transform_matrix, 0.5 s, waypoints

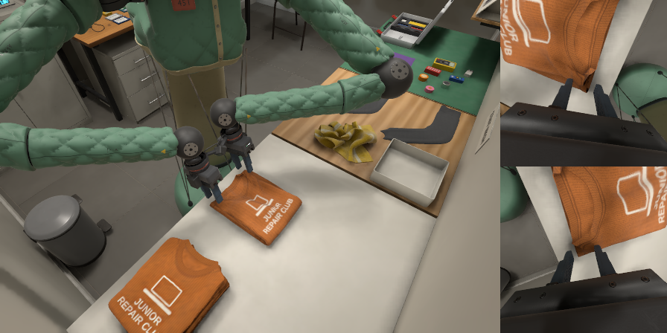R 554 -120 846, 27 17 -95, 82 48 32, 40. L 478 10 847, 28 16 -95, -81 -49 -32, 40. Base. Camera 1057 -200 1586, -60 24 -77, 37 93 0
right matrix: -0.509 0.817 0.272 0.554 0.861 0.481 0.167 -0.120 0.005 0.319 -0.948 0.846; gripper: 0.040
left matrix: 0.512 -0.813 0.276 0.478 -0.859 -0.485 0.165 0.010 0.000 -0.321 -0.947 0.847; gripper: 0.040
base: 0.000 0.000 0.000

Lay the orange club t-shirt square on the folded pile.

right matrix: -0.509 0.835 0.210 0.552 0.861 0.493 0.127 -0.121 0.002 0.245 -0.969 0.852
left matrix: 0.512 -0.832 0.213 0.475 -0.859 -0.496 0.130 0.008 -0.002 -0.249 -0.968 0.852
